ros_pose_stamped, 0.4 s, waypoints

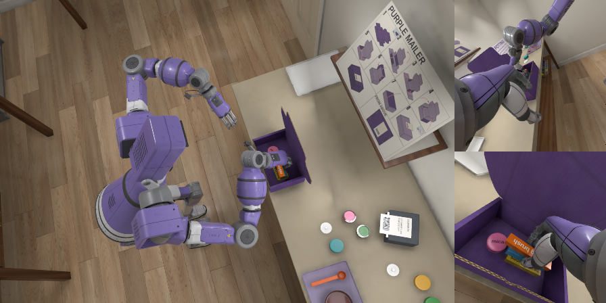R 572 -18 63, 0 0 -100, 100 0 0, 37, tips 15 21 125, 21 73 126, 4 73 126, -13 72 121. L 410 213 148, 8 -19 -98, -37 91 -21, 62, tips 15 -8 125, 21 -85 125, 4 -85 125, -13 -85 122. Base. Camera 444 -503 1599, -4 37 -93, 95 -28 -15
right_pose: {position: {x: 0.5718, y: -0.0181, z: 0.0634}, orientation: {x: -0.707, y: -0.707, z: -0.002, w: 0.001}}
right_gripper: {position: 0.0365}
right_thumb: {thumb_x: 0.0147, thumb_y: 0.0211, thumb_z: 0.1250}
right_index: {index_x: 0.0212, index_y: 0.0726, index_z: 0.1258}
right_middle: {middle_x: 0.0036, middle_y: 0.0726, middle_z: 0.1257}
right_ring: {ring_x: -0.0129, ring_y: 0.0724, ring_z: 0.1214}
left_pose: {position: {x: 0.4098, y: 0.2134, z: 0.1480}, orientation: {x: -0.190, y: 0.976, z: -0.102, w: 0.020}}
left_gripper: {position: 0.0624}
left_thumb: {thumb_x: 0.0150, thumb_y: -0.0077, thumb_z: 0.1247}
left_index: {index_x: 0.0211, index_y: -0.0853, index_z: 0.1255}
left_middle: {middle_x: 0.0036, middle_y: -0.0849, middle_z: 0.1251}
left_ring: {ring_x: -0.0127, ring_y: -0.0854, ring_z: 0.1220}
base: {forward: 0.0000, left: 0.0000, turn_left: 0.000}

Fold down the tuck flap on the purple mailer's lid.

right_pose: {position: {x: 0.5713, y: -0.0190, z: 0.0769}, orientation: {x: -0.707, y: -0.707, z: -0.002, w: 0.001}}
right_gripper: {position: 0.0369}
right_thumb: {thumb_x: 0.0147, thumb_y: 0.0214, thumb_z: 0.1241}
right_index: {index_x: 0.0212, index_y: 0.0728, index_z: 0.1258}
right_middle: {middle_x: 0.0036, middle_y: 0.0728, middle_z: 0.1257}
right_ring: {ring_x: -0.0129, ring_y: 0.0727, ring_z: 0.1214}
left_gripper: {position: 0.0622}
left_thumb: {thumb_x: 0.0151, thumb_y: -0.0076, thumb_z: 0.1247}
left_index: {index_x: 0.0211, index_y: -0.0854, index_z: 0.1255}
left_middle: {middle_x: 0.0036, middle_y: -0.0851, middle_z: 0.1252}
left_ring: {ring_x: -0.0127, ring_y: -0.0848, ring_z: 0.1220}
base: {forward: 0.0000, left: 0.0001, turn_left: 0.000}
